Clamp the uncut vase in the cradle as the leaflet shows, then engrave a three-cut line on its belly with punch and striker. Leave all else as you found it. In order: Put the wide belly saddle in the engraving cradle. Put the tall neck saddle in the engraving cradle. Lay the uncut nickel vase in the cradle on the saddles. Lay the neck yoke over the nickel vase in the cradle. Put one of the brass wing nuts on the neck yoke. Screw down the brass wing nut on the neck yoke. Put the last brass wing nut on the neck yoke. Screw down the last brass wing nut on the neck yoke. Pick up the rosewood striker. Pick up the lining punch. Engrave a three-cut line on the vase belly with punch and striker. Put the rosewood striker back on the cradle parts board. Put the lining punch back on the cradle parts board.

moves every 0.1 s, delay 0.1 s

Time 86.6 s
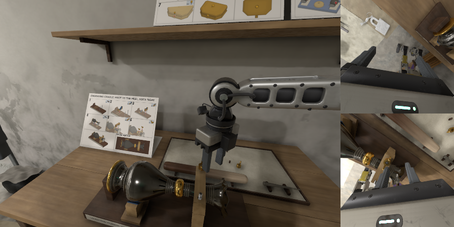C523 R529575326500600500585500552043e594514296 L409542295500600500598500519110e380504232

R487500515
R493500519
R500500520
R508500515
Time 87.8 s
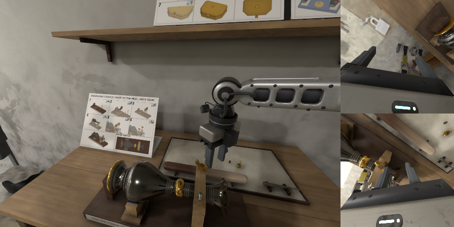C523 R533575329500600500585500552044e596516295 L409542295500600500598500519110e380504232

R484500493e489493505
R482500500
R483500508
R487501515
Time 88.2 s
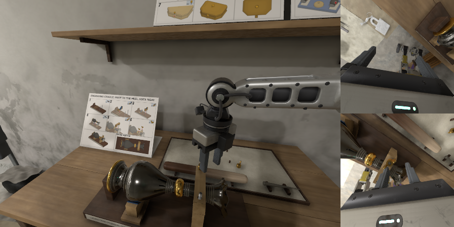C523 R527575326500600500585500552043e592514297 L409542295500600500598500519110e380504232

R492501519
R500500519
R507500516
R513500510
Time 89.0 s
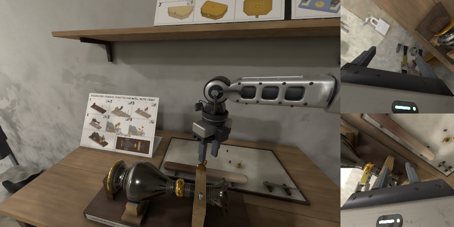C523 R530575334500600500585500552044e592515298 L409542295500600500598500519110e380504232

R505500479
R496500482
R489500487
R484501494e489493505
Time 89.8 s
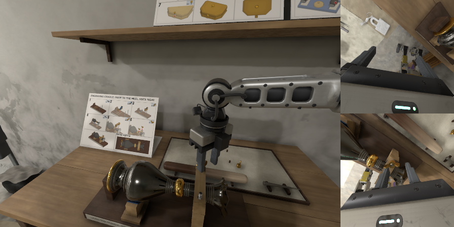C523 R526575327501600500585500553044e591513298 L409542295500600500598500519110e380504232

R499500520
R508500516
R513500510
R517501503
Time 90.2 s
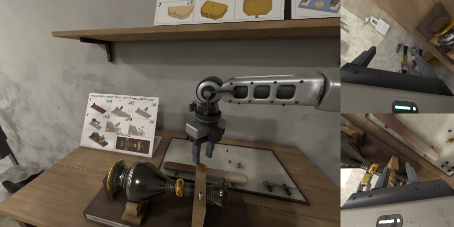C523 R525575334500600499585500553045e588514300 L409542295500600500598500519110e380504232

R519501496
R517501488
R512500482
R505500479
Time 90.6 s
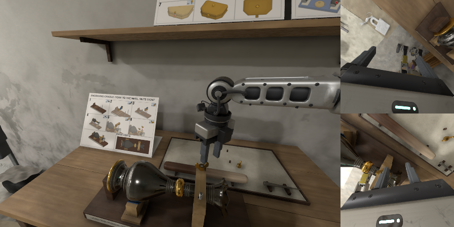C523 R531575333499600500585500552044e594515297 L409542295500600500598500519110e380504232

R497500481
R489500487
R485501493
R482501500e485494508
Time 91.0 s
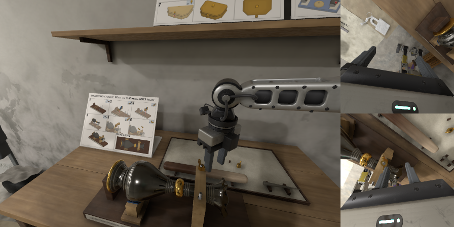C523 R531575326500600501585500552043e596515295 L409542295500600500598500519110e380504232

R482500506
R484500505
R487500501
R493500499
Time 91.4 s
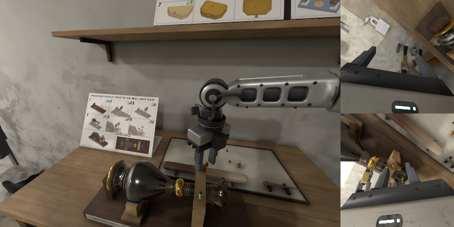C523 R524576327500600500585500553044e590513298 L409542295500600500598500519110e380504232

hold
hold
R500501500500488500504
R500503500500476500500
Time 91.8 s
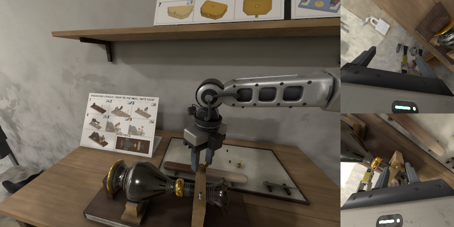C523 R523576327500600500585500552044e588513299 L409542295500600500598500519110e380504232

R500504500500467500500
R500505500500463500500
R500504500500466500500
R501504500500473500500e501502500
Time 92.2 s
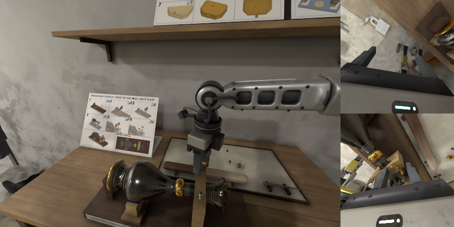C523 R522577327500600500554500584048e589516300 L409542295500600500598500519110e380504232

R500502500500485500500
R500500500500495500460
R500500500500499500460
R500500500500500500470
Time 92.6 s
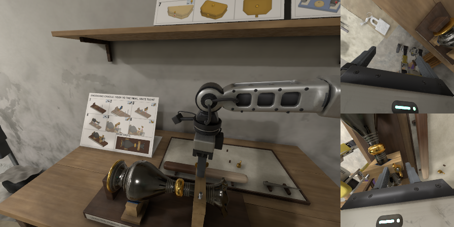C523 R523578327500600500531500595030e589516300 L409542295500600500598500519110e380504232

hold
R500500499500504500500
R500500499500524500500
R500500499500545500500
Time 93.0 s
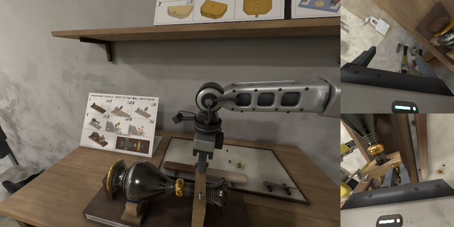C523 R523578327500600500532500595016e589516300 L409542295500600500598500519110e380504232

R500500499500555500500
R500500499500556500500e498491498
R500500499500556501500
R500500499499556501500
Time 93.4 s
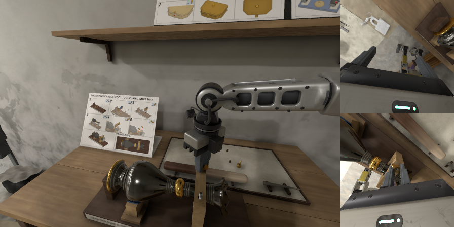C523 R523578327500600500587500549016e589514299 L409542295500600500598500519110e380504232

R500500499499556500500e497492498
R500500499499557500500
R500500499499557500500
R500500499499556500500e496490497
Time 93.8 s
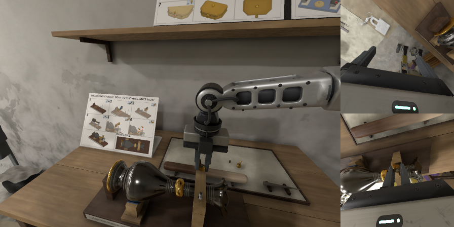C523 R523578327500600500595500468016e588511298 L409542295500600500598500519110e380504232

R500500499500556500500
R500500499500556500500
R500500499499556500500
R500500499499553501500
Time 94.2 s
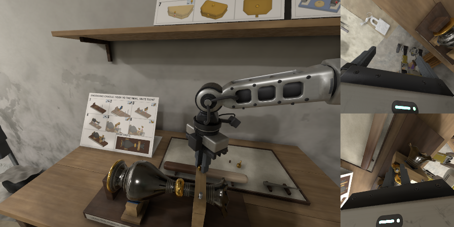C523 R523578327500600500540500409016e586507297 L409542295500600500598500519110e380504232

R500500499500533500500
R500500499500512500500
hold
hold
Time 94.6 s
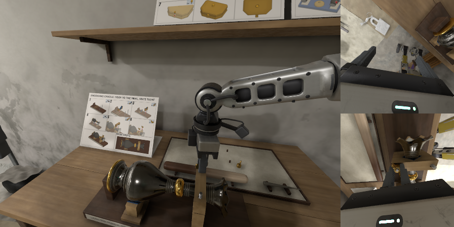C523 R523578327500600500491500400016e585505297 L409542295500600500598500519110e380504232

R500499498500500500532
hold
R500500500
hold
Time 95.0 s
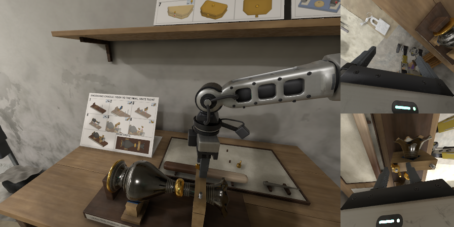C523 R523578327500600500490500400048e586505296 L409542295500600500598500519110e380504232

R500500501500495500500e499498500
R500500500500476500500e501502501
R500500500500456500500
R500500500500447500500
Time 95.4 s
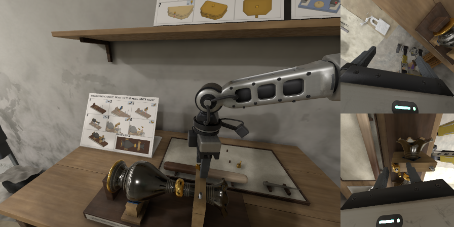C523 R523578327500600500505500400048e586505297 L409542295500600500598500519110e380504232

R500500500500445500500
R500500500500444500500e502507502
R500500500501444500500
R500500500501444500500
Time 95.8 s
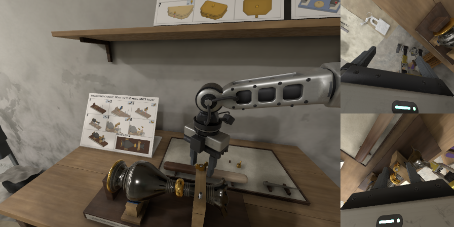C523 R523578327500600500576500435048e587509298 L409542295500600500598500519110e380504232

R500500500500444500500
R500500500500444499500
R500500500501444500500e501505502
R500500500500444500500
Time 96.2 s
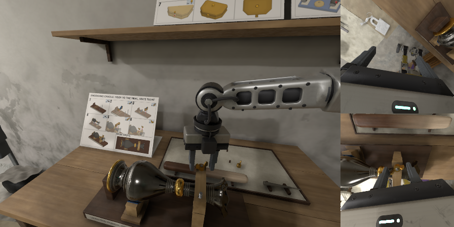C523 R523578327500600500599500512048e588513299 L409542295500600500598500519110e380504232

R500500500500444500500
R500501500500444500500
R500500500500445500500e502505501
R500500500501445500500
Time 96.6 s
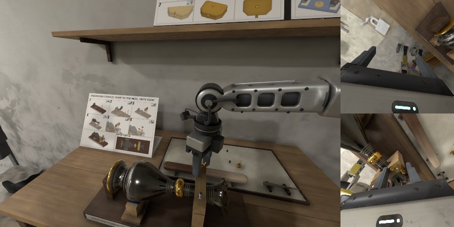C523 R523578327500600500558500581048e589516300 L409542295500600500598500519110e380504232

R500500500501448500500
R500500500500467500500
R500500500500488500460
R500500500500498500460
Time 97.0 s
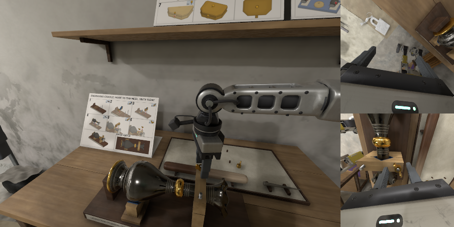C523 R523578327500600500493500600048e590519300 L409542295500600500598500519110e380504232

R500500500500500500461
hold
R500500499500504500500
R500500499499522500500
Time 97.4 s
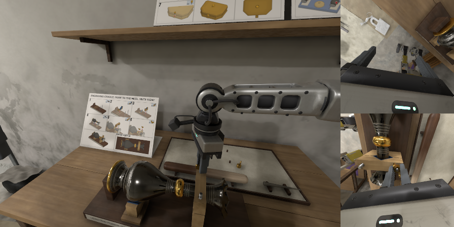C523 R523578327500600500491500600016e590519300 L409542295500600500598500519110e380504232

R500500499499541500500e499493498
R500500498500542500500
R500500498500535500500
R500500498499530500500
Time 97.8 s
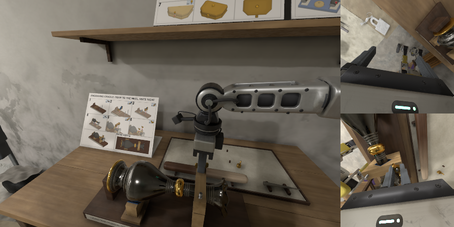C523 R523578327500600500536500593016e589517300 L409542295500600500598500519110e380504232

R500500498499529500500
R500500498499529500500
R500500498499529500500e498494499
R500500498499528500500
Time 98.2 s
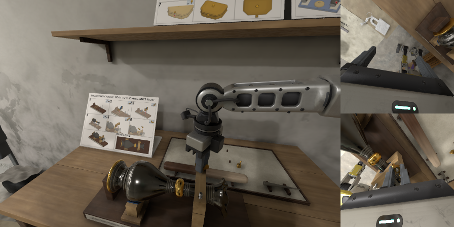C523 R523578327500600500572500569016e589516300 L409542295500600500598500519110e380504232

R500500498499528500500
R500500498499529500500
R500500498499529500500
R500500498499529500500
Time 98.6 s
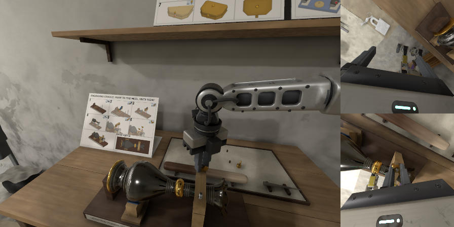C523 R523578327500600500594500534016e589514299 L409542295500600500598500519110e380504232

R500500498499529500500
R500500498499529500500e498494498
R500500498499529500500
R500500499500529500500
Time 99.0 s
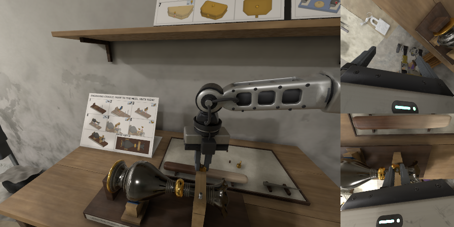C523 R523578327500600500600500493016e588512299 L409542295500600500598500519110e380504232

R500500499500529500500
R500500499499530500500
R500500499499530500500
R500500499500529500500
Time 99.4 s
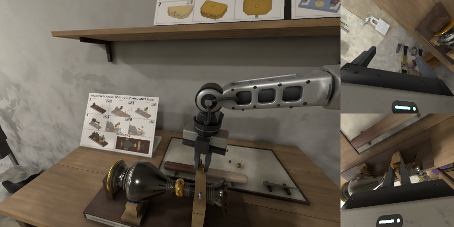C523 R523578327500600500588500453016e588510298 L409542295500600500598500519110e380504232

R500500499500529500500e499492497
R500500499500530501500
R500500499499530501500
R500500499499529500500
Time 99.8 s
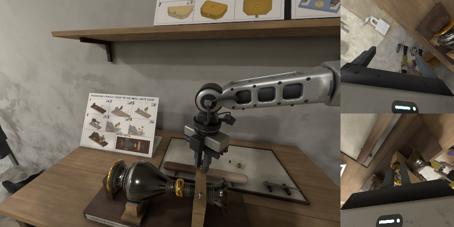C523 R523578327500600501561501421016e587508298 L409542295500600500598500519110e380504232

R500499499499529500500
R500499499499530500500
R500499499500531500500
R500499499500531500500
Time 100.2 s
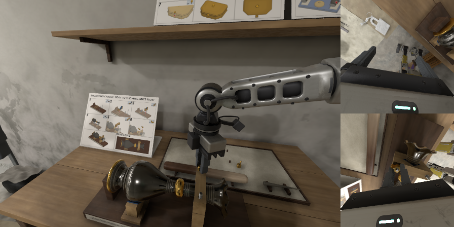C523 R523578327500600500524500403017e586506297 L409542295500600500598500519110e380504232

R500499499500529501500
R500499499500519501500
R500499499499509501500
hold
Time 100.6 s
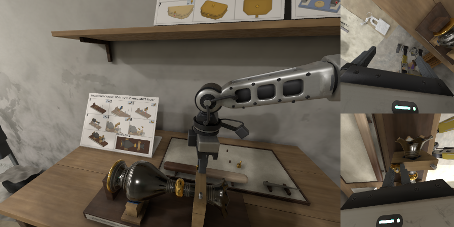C523 R523578327500600500490500400017e585505297 L409542295500600500598500519110e380504232

hold
R500499499500503501531
hold
hold
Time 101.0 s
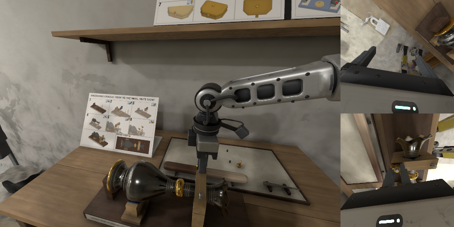C523 R523578327500600500489500401019e585505297 L409542295500600500598500519110e380504232

R500500500
R500500500500497500500
R500500500500477500500e500502501
R500500500500456500500
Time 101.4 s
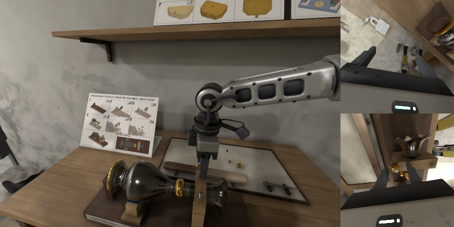C523 R523578327500600500488500401048e586505296 L409542295500600500598500519110e380504232

R500500500500446500500
R500501500500445500500
R500500500500445500500e502507502
R500500500501444500500
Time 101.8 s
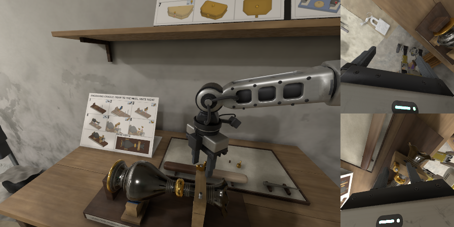C523 R523578327500600499557500418048e587509298 L409542295500600500598500519110e380504232

R500500500501444500500
R500500500500444500500
R500500500500444500500e502506502
R500500500501444500500
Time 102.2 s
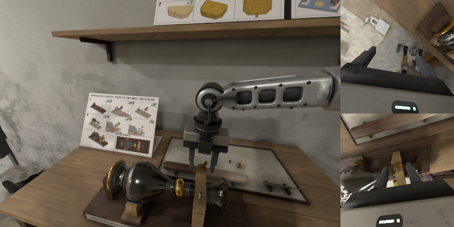C523 R523578327500600499600500497048e588512299 L409542295500600500598500519110e380504232

R500500500501444500500
R500500500500444500500
R500500500500444500500e502505501
R500500500501445500500
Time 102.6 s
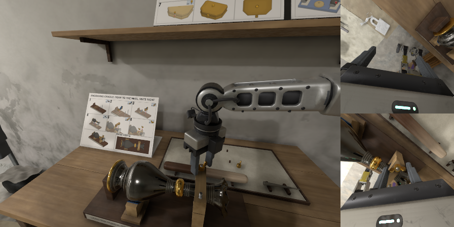C523 R523578327500600500577500564048e589515300 L409542295500600500598500519110e380504232

R500500500501445500500
R500501500500448499500
R500500500500467500500
R500500500500488500460
